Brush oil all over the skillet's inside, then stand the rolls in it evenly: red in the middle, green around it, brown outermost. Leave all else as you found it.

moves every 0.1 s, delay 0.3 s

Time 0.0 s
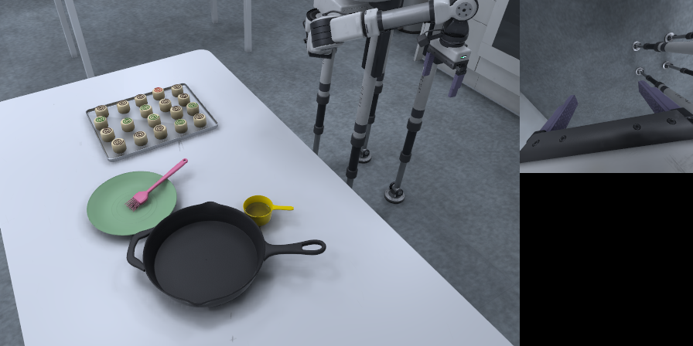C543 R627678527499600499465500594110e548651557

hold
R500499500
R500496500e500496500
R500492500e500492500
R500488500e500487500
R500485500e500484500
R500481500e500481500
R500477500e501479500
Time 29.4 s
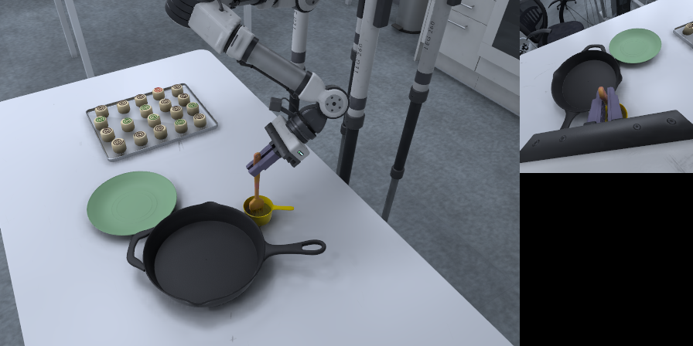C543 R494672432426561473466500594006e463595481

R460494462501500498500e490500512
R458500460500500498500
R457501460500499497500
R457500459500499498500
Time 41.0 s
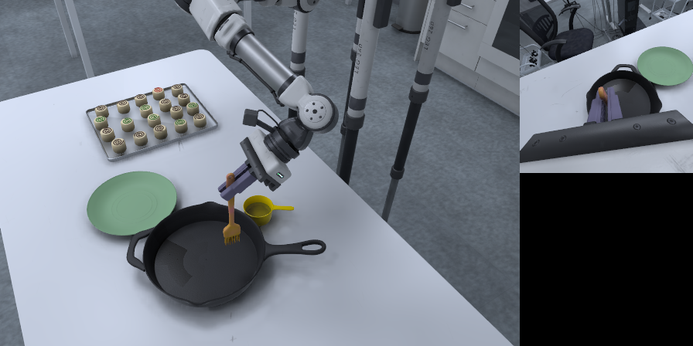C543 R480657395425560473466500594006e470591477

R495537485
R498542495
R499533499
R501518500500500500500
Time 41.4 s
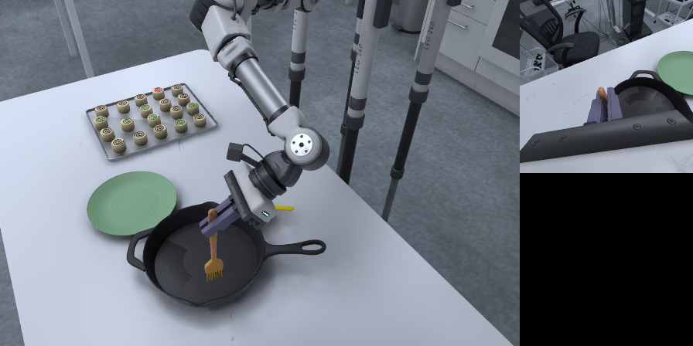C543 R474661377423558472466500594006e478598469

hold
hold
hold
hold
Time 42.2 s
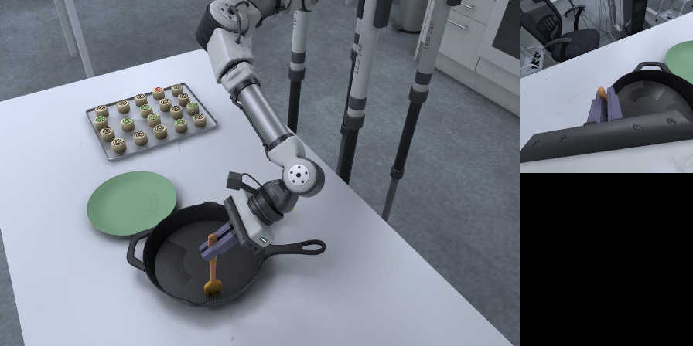C543 R473674376423557472466500594006e479606467

R481501555
R483501556
R486501556e468487531
R486501557502501501500
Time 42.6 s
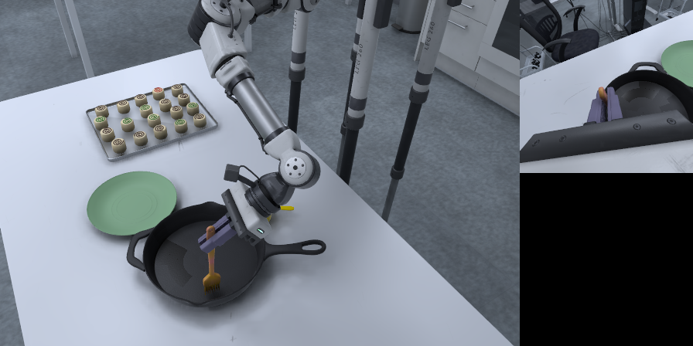C543 R471674383423557470465502594006e473603471

R485501557
R485501556
R484501555
R484501549
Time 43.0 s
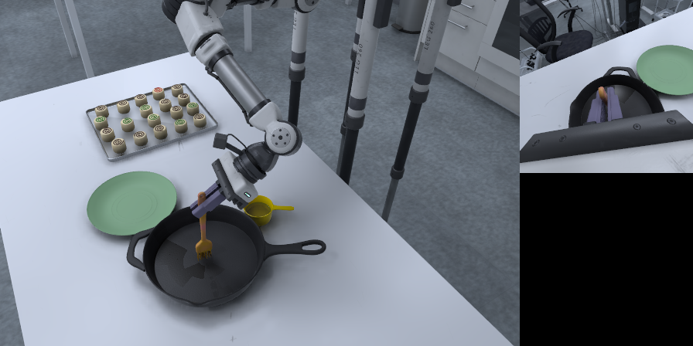C543 R465674405424557470465502594006e460596484

R494501516
R507501479
R518501456
R523501452
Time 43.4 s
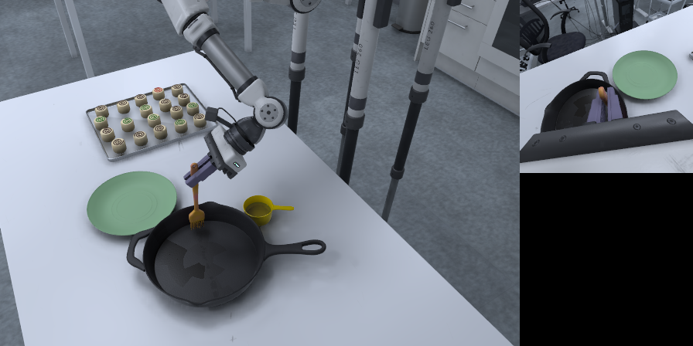C543 R459674426424557471465501594006e451590498

R524501453
R524501454
R524501453
R524501453
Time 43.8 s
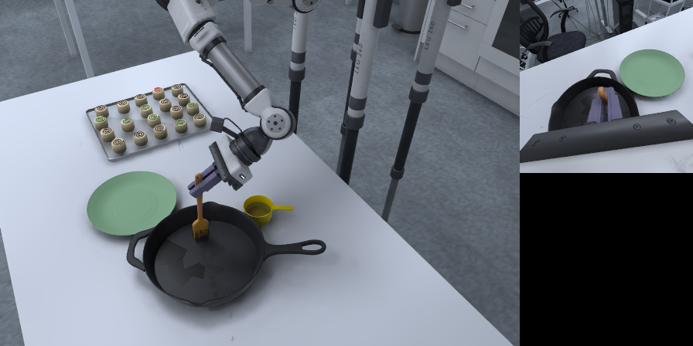C543 R464674413423557473466499594006e457594488

R524501453
R523501454
R521501453
R517501459
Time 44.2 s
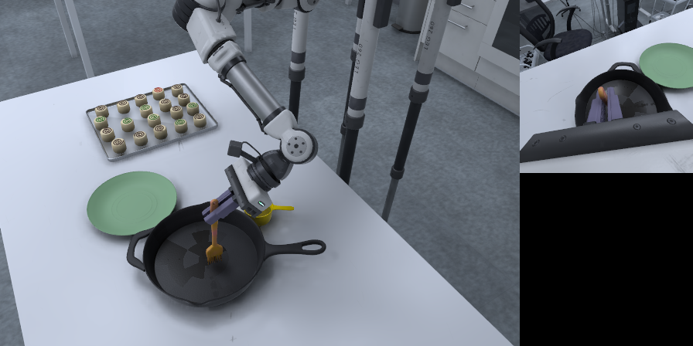C543 R474674395423557473466499594006e469599475

R503501491e503506498
R489501529
R482501552
R482501559
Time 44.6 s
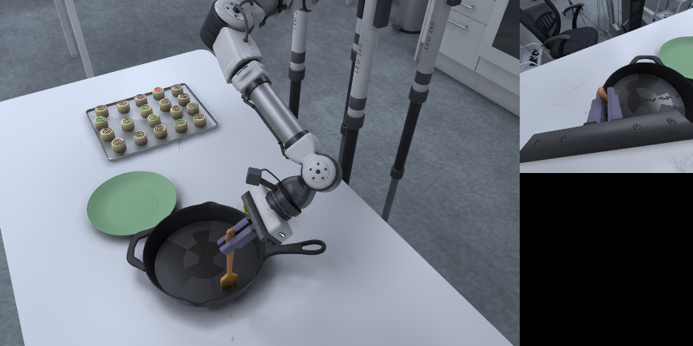C543 R482674377422557473466498594006e483605465

R484501560
R484501560
R483501560
R483501560
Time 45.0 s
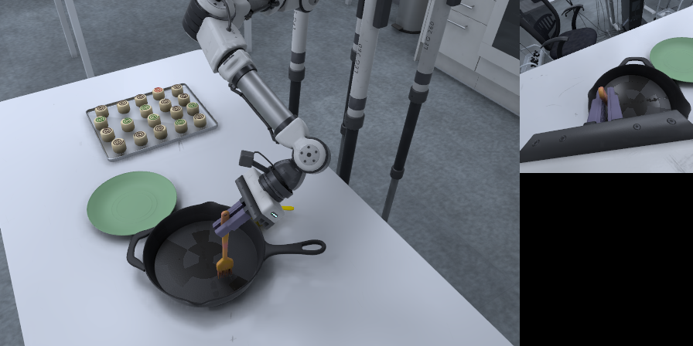C543 R478674392423557471465501594006e471601473

R482501559e473489534
R482501552
R493501517
R507501479
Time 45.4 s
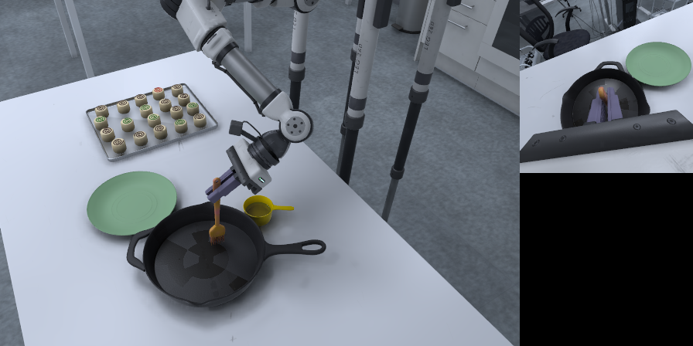C543 R472674415424557470465501594006e459594486

R519501456
R524501452
R526501452
R526501452
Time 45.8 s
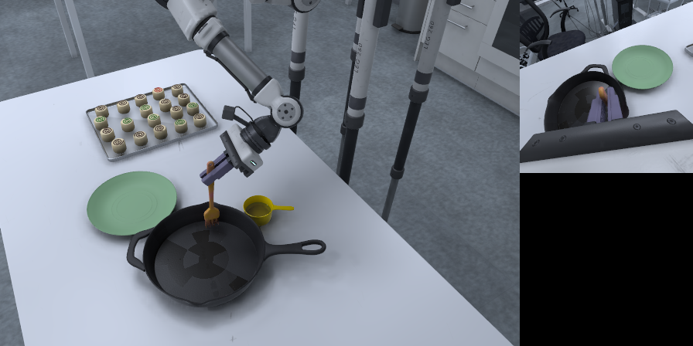C543 R469674423423558472466500594006e456593490

R527501452
R526501452
R523501451
R518501457
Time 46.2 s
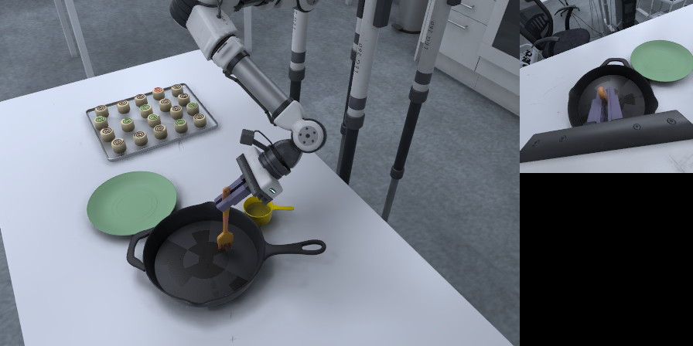C543 R479674404423557473466498594006e468598476

R504501490e504506497
R490501527
R484501552
R484501560
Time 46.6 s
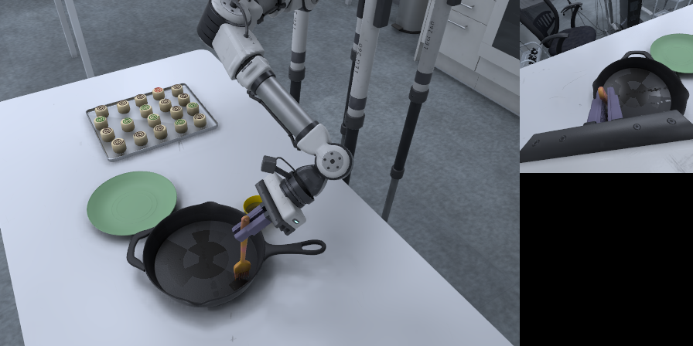C543 R489674385422557473466498594006e482603466

R487501560
R487501560
R484501560
R483501552e475492527
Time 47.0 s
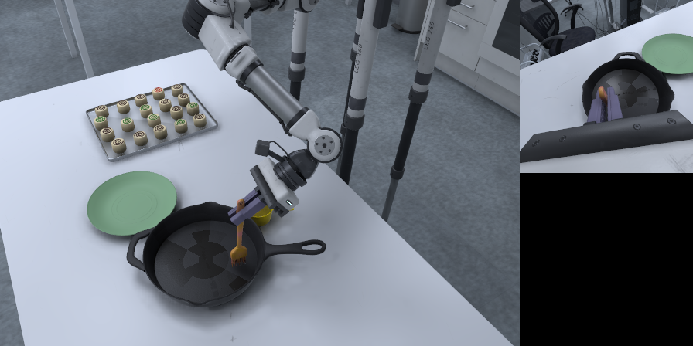C543 R485674400424557470465501594006e471599473

R495501515
R511501475
R525501452
R530501447
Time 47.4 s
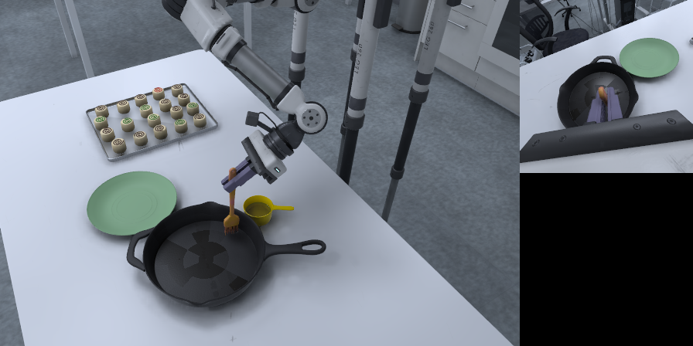C543 R480674422424557471465501594006e460594484

R528501447
R522501453
R507501488
R491501527e479495515
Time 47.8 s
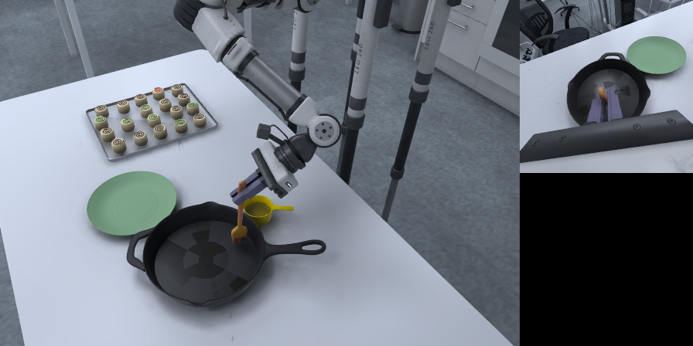C543 R487674408423557473466498594006e470598474

R481501553e464491527
R478498555
R481480535503501497500
R487461515503501494500
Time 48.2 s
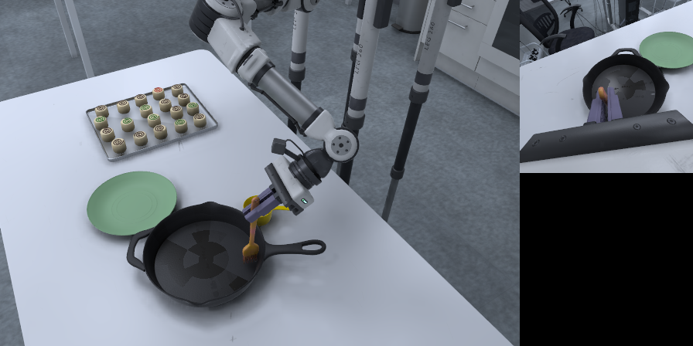C543 R492674401423557471465501594006e474600471

R498456515502500494500
R510467527502500496500
R521484539501500498500
R526496542
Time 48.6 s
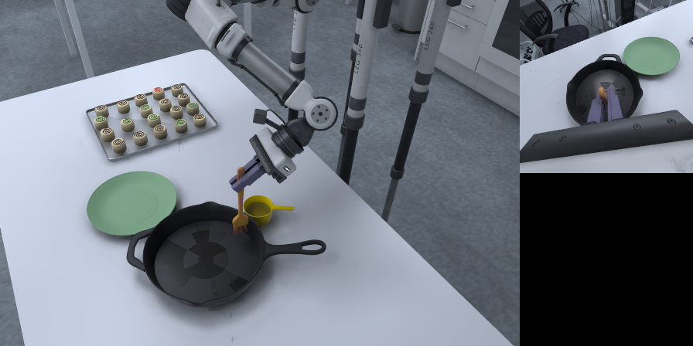C543 R485666415426561473466500594006e463592482

R518501530e500502499
R507501513
R500501502
hold
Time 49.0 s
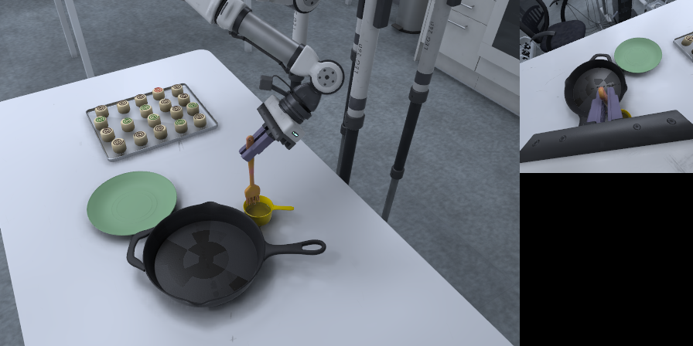C543 R492658429429565473465500594006e461585487

hold
R500516500
R500532500500500501500
R500542500500500502500e512513483
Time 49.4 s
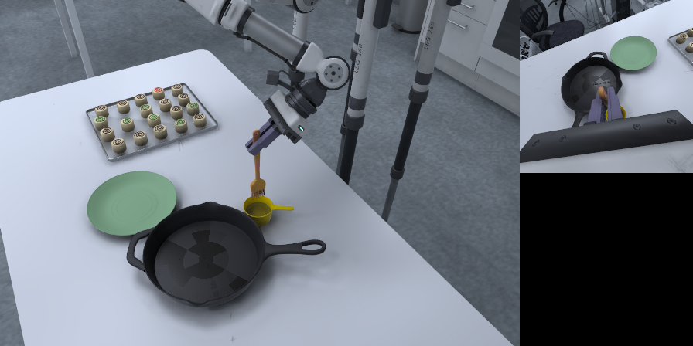C543 R494658432428565474466500594006e461586487

R500538499499500502500e513509484
R500523500e509505490
R500506500
R500480500
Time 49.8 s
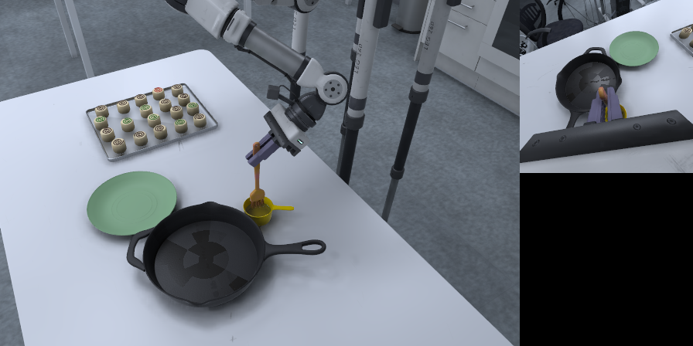C543 R494669432427564474466500594006e463591483

R500460498500500500500
R499455486500500501500
R498465472499500503500
R497481456499500504500
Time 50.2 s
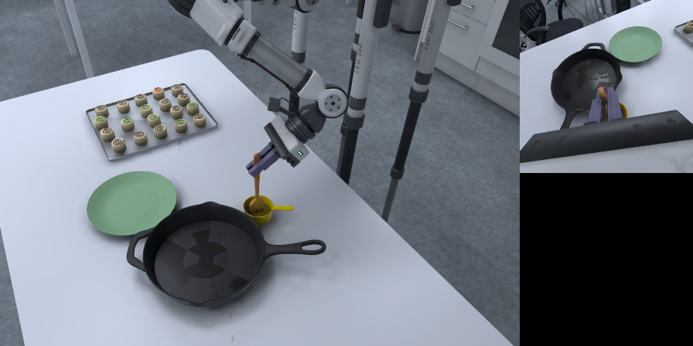C543 R494672432427563473466500594006e465590481

R497493448498500505500
R496501447498500504500
R496507452498500504500
R497520466
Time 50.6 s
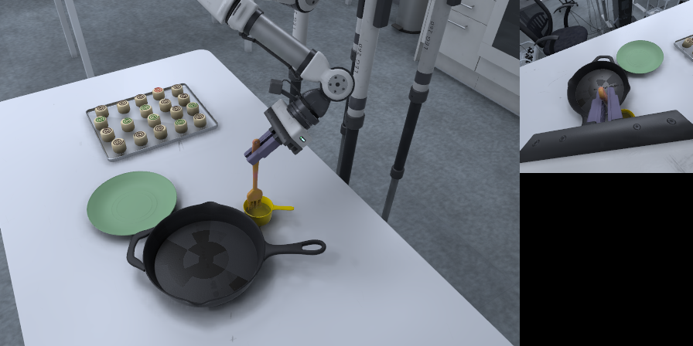C543 R493658422425560473466500594006e468582482

R499531482499499502500
R500539494
R500537499
R500524500
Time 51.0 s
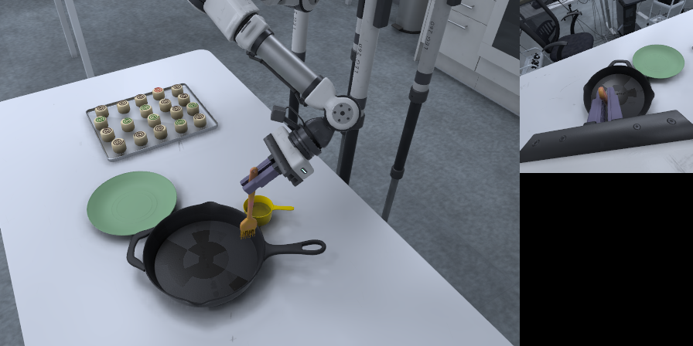C543 R491660403422556473467500594006e476588473

hold
hold
R500503500
hold
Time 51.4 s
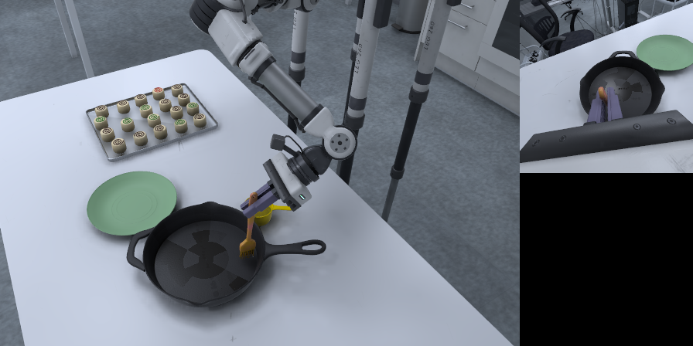C543 R491674401421555472466500594006e477596470

hold
hold
R492502519
R485502539e475492519
